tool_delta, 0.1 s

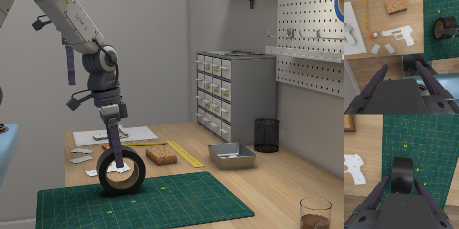R -143 316 1041, 11 99 2, 27 -1 -96, 72. L -288 143 1249, 0 100 0, 23 0 -97, 80. Camera 409, 0 20 98, 100 2 0

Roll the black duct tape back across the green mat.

R489499488500520500500 L500500500500500500500
